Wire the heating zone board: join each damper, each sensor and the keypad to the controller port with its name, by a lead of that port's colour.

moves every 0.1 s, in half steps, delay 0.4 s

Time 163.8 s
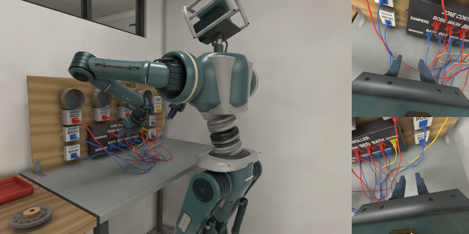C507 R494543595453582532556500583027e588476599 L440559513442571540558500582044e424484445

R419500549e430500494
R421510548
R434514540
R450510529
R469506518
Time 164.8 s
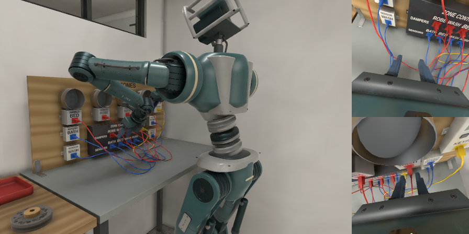C507 R464535613453582533557499582027e563473596 L440559513442571540558500582044e424484445

hold
R498504502
R497510505
R491514506
R489518508
R487520508
R489520508
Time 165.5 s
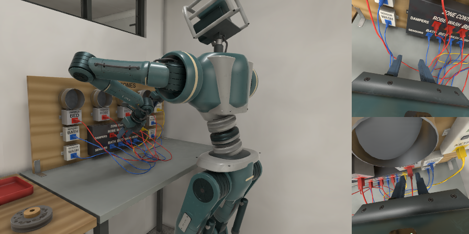C507 R463535613453582533557499582027e562474596 L440559513442571540558500582044e424484445

R491516508
R493510505
R496506503
R498504500
hold
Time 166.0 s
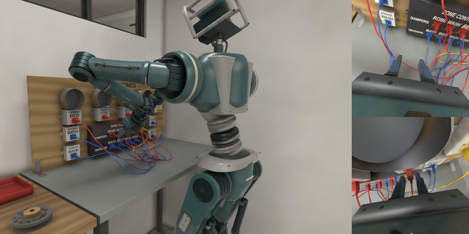C507 R461540615453582533557499582027e559477596 L440559513442571540558500582044e424484445

hold
R500500500500500500473
hold
hold
hold
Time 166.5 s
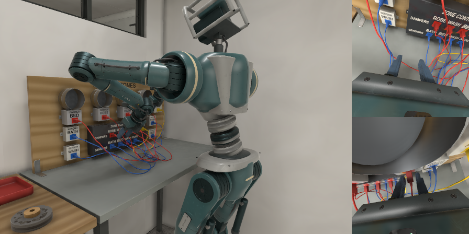C507 R459542616453582533557499582027e558478596 L440559513442571540558500582044e424484445

R500500502
hold
hold
hold
hold
hold
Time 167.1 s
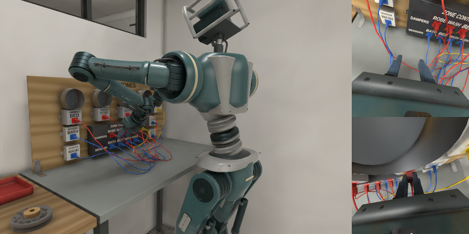C507 R459542616453582533557499582014e558478596 L440559513442571540558500582044e424484445

R500502502
R497502505500500502500
R493502507
R490504510
R488504510503500504500
R484504515503498504500
R482504515503496504500
R480506516503502506500
R480506516503508506500
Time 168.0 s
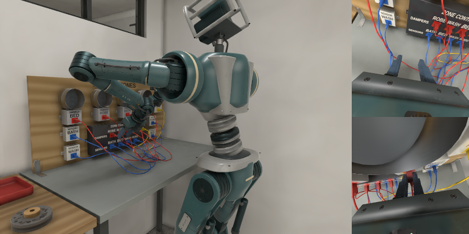C507 R459542616453582533557500582014e557479596 L441559513442571540558500582044e424484445

hold
R482506515503498504500
hold
hold
R490504510500500502500
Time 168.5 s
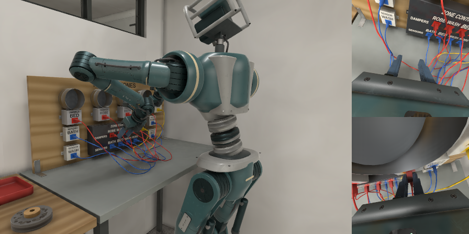C507 R459542616453582534558499582014e557479595 L441559513442571540558500582044e424484445

R499502504500500500500
R502500502500500500500
R504500499
hold
hold
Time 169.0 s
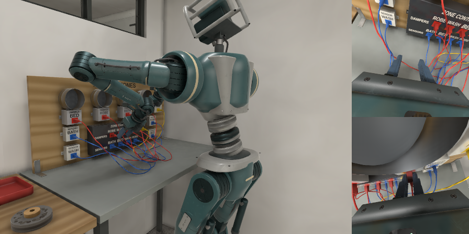C507 R459542616453582533557500582014e557479596 L440559513442571540558500582044e424484445

R504500499500500498530
hold
hold
hold
hold
hold
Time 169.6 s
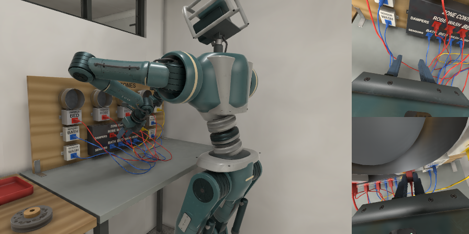C507 R460542616454582533557499582021e558478596 L440559513443571540558500582044e424484445

R502498498
R512486490
R529476481
R553474466
R571482453e565472509
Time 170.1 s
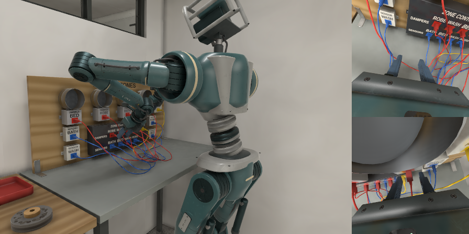C507 R460542616454582533557499582044e558478596 L440559513442571540558500582044e424484445

R580500447
R582516445
R580528445
R576532448
R563528456
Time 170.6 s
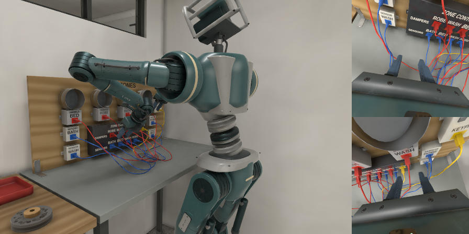C507 R473537607453582533557499582044e569473598 L440559513443571540558500582044e424484445

R547522469
R529514481
R516508489
hold
hold
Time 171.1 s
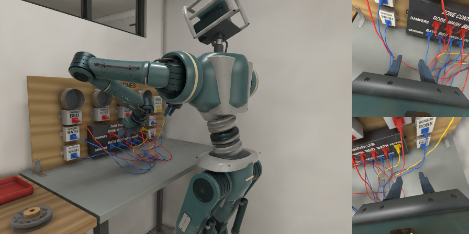C507 R494544593453582533557500582044e586476599 L440559513443571540558500582044e424484445

hold
hold
hold
hold
hold
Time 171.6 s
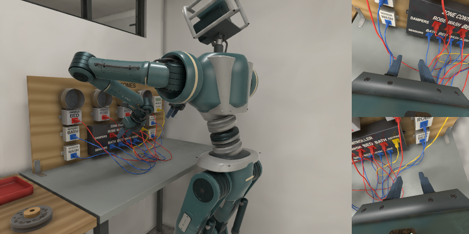C507 R496545591454582533557500582044e587476599 L440559513442571540558500582044e424484445

hold
hold
hold
hold
hold
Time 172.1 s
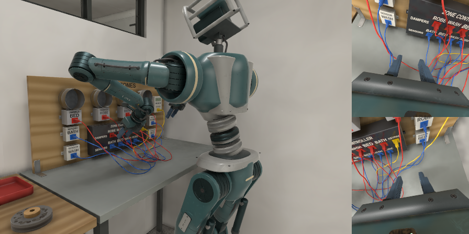C507 R496545591454582532557500582044e587476599 L440559513442571540558500582044e424484445

done
